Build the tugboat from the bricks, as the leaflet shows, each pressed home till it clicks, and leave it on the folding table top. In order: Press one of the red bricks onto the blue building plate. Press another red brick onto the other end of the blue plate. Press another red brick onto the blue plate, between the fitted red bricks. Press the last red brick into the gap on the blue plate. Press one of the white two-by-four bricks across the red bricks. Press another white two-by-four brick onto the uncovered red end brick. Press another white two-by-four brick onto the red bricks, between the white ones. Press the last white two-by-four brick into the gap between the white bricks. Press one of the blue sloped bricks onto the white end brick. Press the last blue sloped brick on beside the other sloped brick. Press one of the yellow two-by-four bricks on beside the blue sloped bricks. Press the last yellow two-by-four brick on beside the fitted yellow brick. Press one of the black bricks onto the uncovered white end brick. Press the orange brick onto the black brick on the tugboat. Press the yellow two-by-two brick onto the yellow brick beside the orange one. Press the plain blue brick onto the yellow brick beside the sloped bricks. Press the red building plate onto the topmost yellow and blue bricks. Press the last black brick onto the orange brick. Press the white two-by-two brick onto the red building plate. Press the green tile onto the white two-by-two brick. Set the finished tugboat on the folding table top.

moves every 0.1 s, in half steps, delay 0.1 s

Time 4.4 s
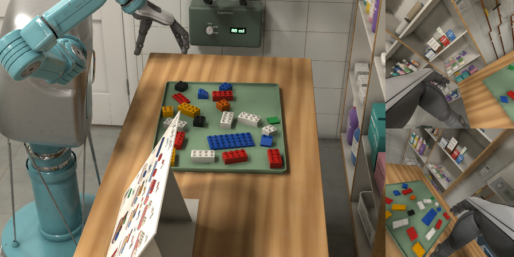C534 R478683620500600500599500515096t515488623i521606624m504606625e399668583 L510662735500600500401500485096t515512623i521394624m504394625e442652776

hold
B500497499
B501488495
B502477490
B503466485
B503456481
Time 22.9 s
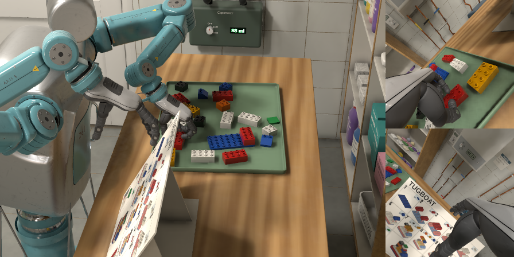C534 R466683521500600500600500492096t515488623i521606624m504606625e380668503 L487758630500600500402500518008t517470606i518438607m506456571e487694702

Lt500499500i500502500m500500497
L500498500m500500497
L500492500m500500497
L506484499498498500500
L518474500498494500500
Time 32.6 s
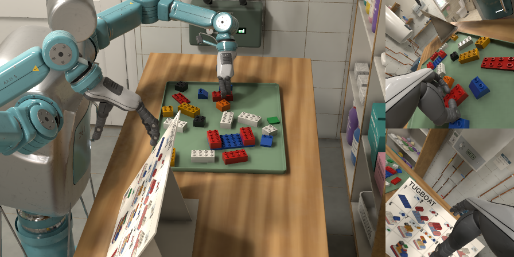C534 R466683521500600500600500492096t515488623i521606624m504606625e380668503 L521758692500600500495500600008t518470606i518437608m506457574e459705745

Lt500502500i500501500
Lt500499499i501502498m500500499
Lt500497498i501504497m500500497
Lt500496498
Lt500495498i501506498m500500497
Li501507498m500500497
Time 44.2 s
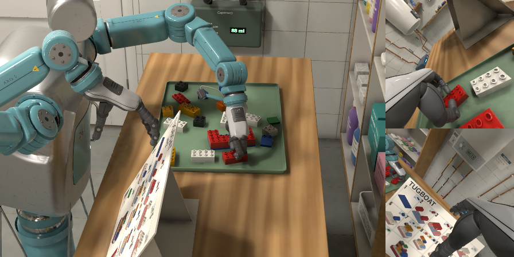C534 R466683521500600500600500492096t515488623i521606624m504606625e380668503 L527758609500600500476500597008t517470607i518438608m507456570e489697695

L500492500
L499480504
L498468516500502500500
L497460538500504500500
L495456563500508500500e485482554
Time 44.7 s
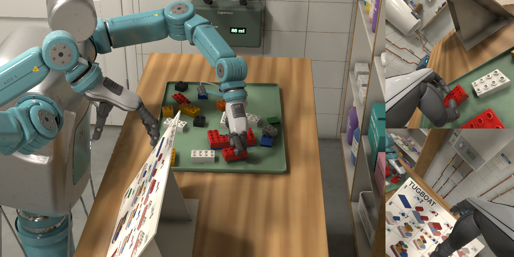C534 R466683520500600500600500492096t515488623i521606624m504606625e380668503 L527753612500600500477500597008t518470607i518438608m507456568e488695699

L493464583500512500500e479490569
L490480592500514500500m500500499e476502574
L493496583500512500500t500498498i501504498e476510566
L496508561500510500500t500497498i501505498m500500498e484512543
L496510534t500498498i501504498m500500497
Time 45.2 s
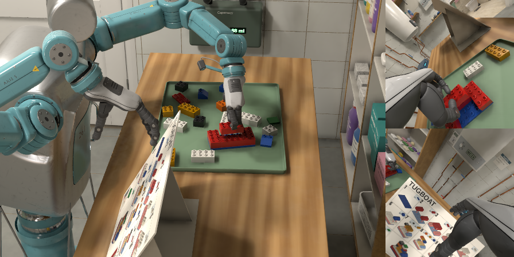C534 R466683521500600500600500492096t515488623i521606624m504606625e380668503 L525747632501600499487501599008t518470607i518438608m507456567e482695716

Lt500499499m500500499
L500502502
Lm500500501
Lm500500501
hold
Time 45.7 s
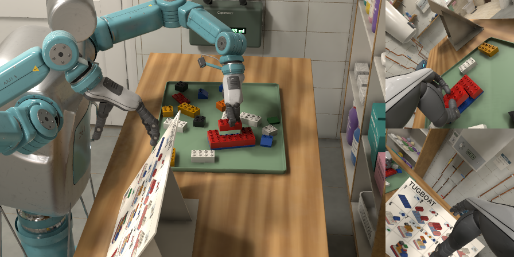C534 R466683521500600500600500492096t515488623i521606624m504606625e380668503 L525748635501600500488500599008t518470607i518438608m507456565e482696717

hold
hold
L500508498500500508500
L500518498498500516500
L502518499499500512500
L502512500
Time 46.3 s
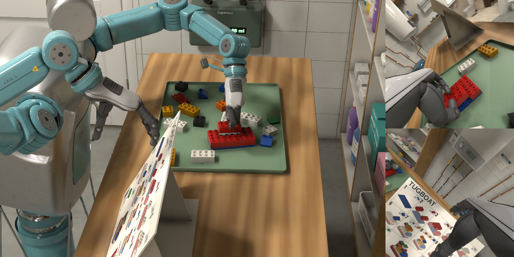C534 R466683521500600500600500492096t515488623i521606624m504606625e380668503 L525751635493600499488500599008t518470607i518438608m507456566e483698715

L502504500
L504502501
L506500501
hold
L500502500500500498500
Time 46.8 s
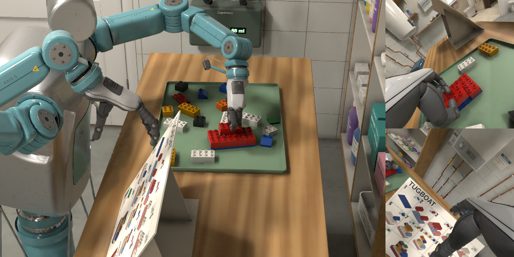C534 R466683521500600500600500492096t515488623i521606624m504606625e380668503 L525752635493600499488500599008t518470607i518438608m507456566e483699715

L499504498501500494500
L498506500502500492500
L498506500502500492500
L498508500499500494500
L499512498499500496500
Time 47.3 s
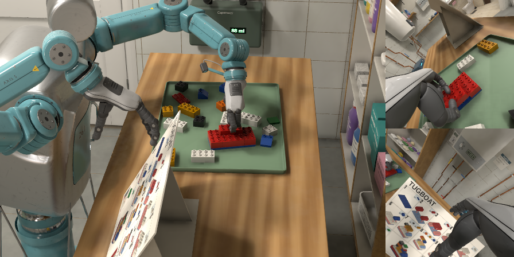C534 R466683521500600500600500492096t515488623i521606624m504606625e380668503 L525753635499600500488500599008t518470607i518438608m507456566e483699716

L499514498500500498500
L498512500
L498508500
hold
L500504500t500497498
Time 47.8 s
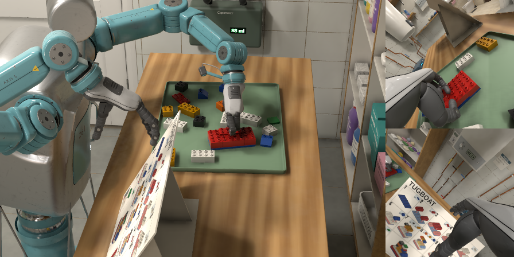C534 R465683521500600500600500492096t515488623i521606624m504606625e380668503 L525755635500600500488500599008t518470607i518438607m507456566e483699716

Lm500500499
Lt500496498i501505499m500499498
Lt500496497i501506498
Lt500495497m500499498
hold
Lt500496498i501505498
L500502500t500499499i500502499
L500498500t500501500i500499500m500500501
L500496500t500502500
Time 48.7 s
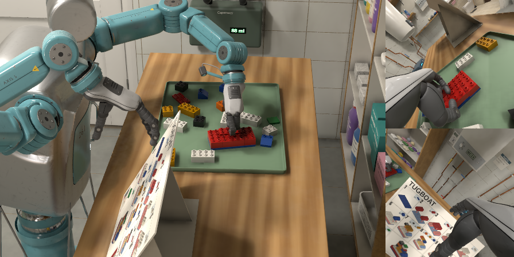C534 R466683521500600500600500492096t515488623i521606624m504606625e380668503 L525755635500600500488500599008t518470607i518438608m507455563e483700716

L500492500t500503500i500498500
Lt500501500i500497500m500501502
Lm500501505
Lm500501507
Lm500501507
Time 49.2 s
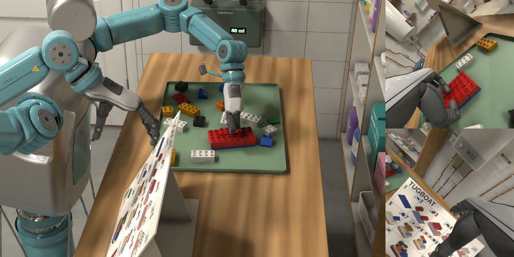C534 R466683521500600500600500492096t515488623i521606624m504606625e380668503 L525754635500600500488500599011t518472607i518435608m507456567e483699716

Lt500497500i500503500m500500506
L502500499496500499500t500494500i500505500
L502500499492500498500
Li500505500
Li501505500
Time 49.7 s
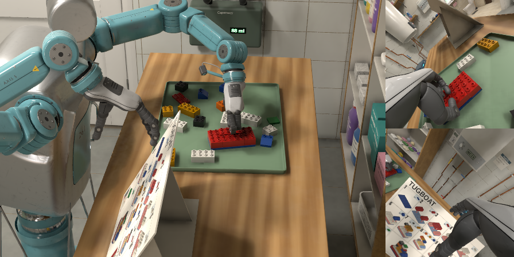C534 R466683521500600500600500492096t515488623i521606624m504606625e380668503 L525754635501600497488503599004t518467607i518439608m507456574e483700717

L500506498i501505500
L500512500500500502500t500498500i501505500
L500522502498500501500t499497500i500505500
L501532504498500501500t500497500i500505500e500512502
L501538506497500503500
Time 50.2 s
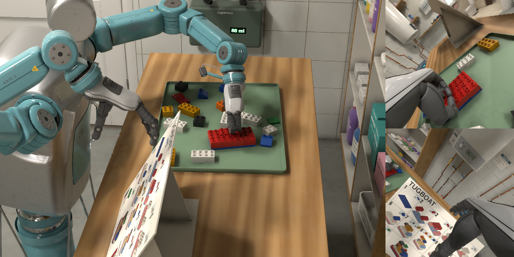C534 R465683521500600500600500492096t515488623i521606624m504606625e380668503 L525755634501600495488505599000t517463605i519447607m507456574e482701717

L501538506497502503500t500498501
L499536506507502504500
L499534504518500504500
L499524504512500503500t500499503
L499512504500500500500
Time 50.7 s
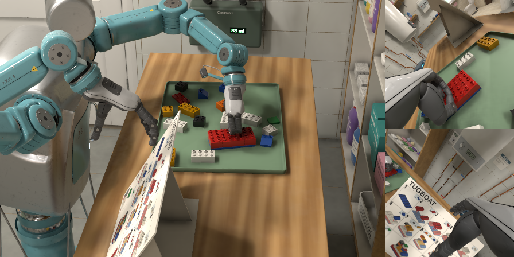C534 R465683520500600500600500492096t515488623i521606624m504606625e380668503 L525756634500600498488502599000t517460604i519449606m507456574e483701716

L500502502496500499500t500499502
L498494500t500498502
L500492500t500501501
Lt501498499i501504498m500500499
L500498500t501495496i501506496m500500497
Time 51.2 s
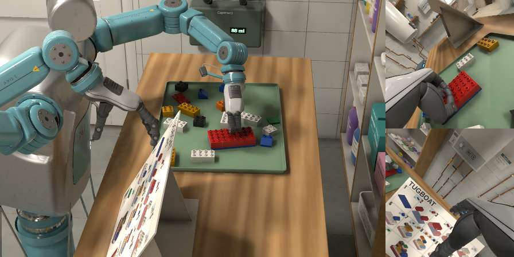C534 R465683521500600500600500492096t515488623i521606624m504606625e380668503 L525755634500600497488503599000t517460607i519448608m507456574e482701717

Lt502492495i502508495
Lt501493496i501507496
L500496500t501498498i501501498
L499488498t500506500i499490500m499500501
L491474487500502500500t500513501i498483500m499500502
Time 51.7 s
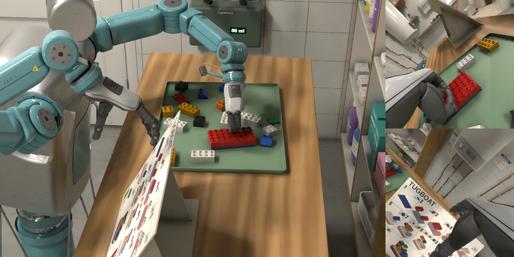C534 R466683521500600500600500492096t515488623i521606624m504606625e380668503 L525754634500600497488503599000t518460606i520449607m507456572e482700717

L479466475500504500500t500513501m500500503e502474490
L459474449502508500500m500500502e508472475
L440490426504512501500t500504500e514476460
L430498415504514499500e516480450
L433502420502514499500e517486446
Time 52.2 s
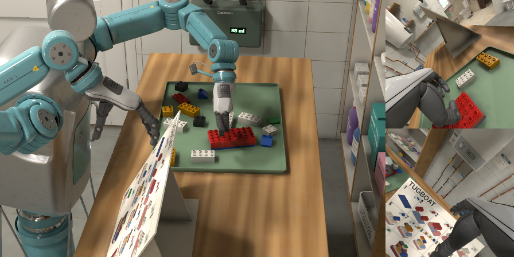C534 R465683521500600500600500492096t515488623i521606624m504606625e380668503 L515749622500600499495501600014t518473606i517433607m506456574e484695712

L449508437502510500500e513490456
L467518459501506502500e510500465
L482514479500504500500
hold
hold
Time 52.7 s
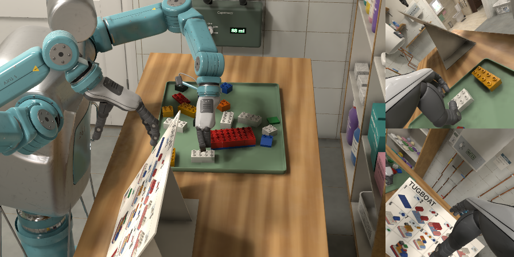C534 R466683521500600500600500492096t515488623i521606624m504606625e380668503 L505751610500600500502500600014t518473606i517433607m506456574e487693701

hold
hold
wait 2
L500514498
L500528498
L500532500
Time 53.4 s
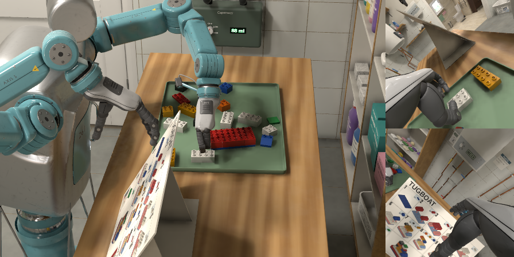C534 R466683521500600500600500492096t515488623i521606624m504606625e380668503 L505754610500600500502500600014t518473606i517433607m506456574e487694701

L502524500
L500516500
L500510500
hold
L500502500
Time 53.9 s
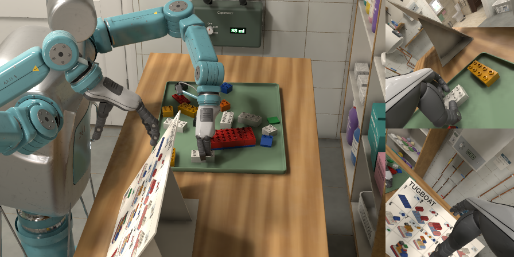C534 R466683521500600500600500492096t515488623i521606624m504606625e380668503 L505758610500600500502500600014t518473606i517433607m506456574e488697701

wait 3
Lt500495500i500504501
hold
Li500505500
Lt500501499i500501499
Lt501498498i501503498m500500499
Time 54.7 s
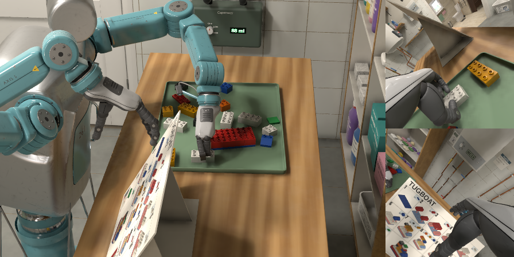C534 R465683521500600500600500492096t515488623i521606624m504606625e380668503 L505758610500600500502500600011t517471607i517435609m506456574e488697701

Lt501496497i501506497m500500497
Lt500495498
Lt500502501i500499501m500500501
Lt500499500i500501500m500500502
Lm500500499
Lt500498499i500502499m500500497
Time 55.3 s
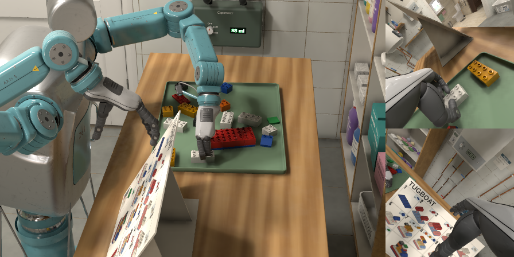C534 R466683521500600500600500492096t515488623i521606624m504606625e380668503 L505758610500600500502500600008t518470606i518437607m506456573e488697701

hold
Li501503499m500500497
Lt500498500m500500497
Lm500500497
Li500503499
hold
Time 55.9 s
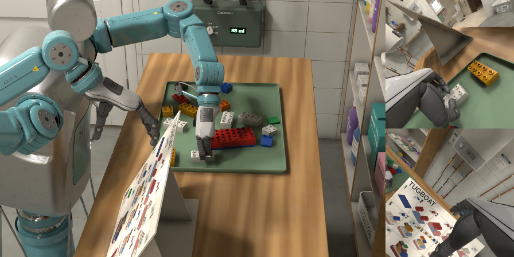C534 R466683521500600500600500492096t515488623i521606624m504606625e380668503 L505758610500600500502500600008t518469606i518437607m506456568e488697701

hold
L500496500
L500490500
L503480503500494500500
L507470506500488500500
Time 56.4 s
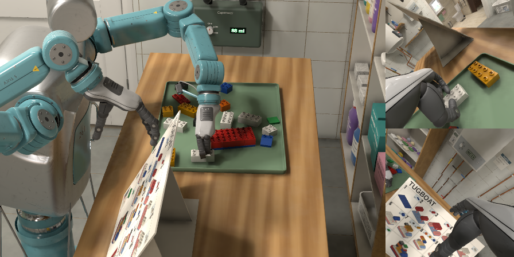C534 R466683521500600500600500492096t515488623i521606624m504606625e380668503 L505756610500600500501500600007t518469607i518438607m506456567e488695701

L514468511500478500500
L519474515500468500500
L521478517500462500500
L521480517500460500500e485456511
L523484518500460500500e486458507
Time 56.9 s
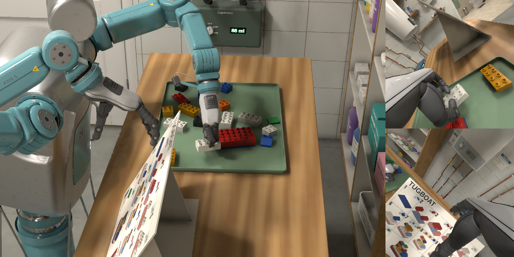C534 R466683521500600500600500492096t515488623i521606624m504606625e380668503 L509750613500600500476500597007t518469607i518438607m506456567e485689704

L522488520500462500500e486464507
L522494520500462500500e489470504
L521494517500462500500e490472500
L521500517500460500500e493478496
L523500518500460498500e493480494
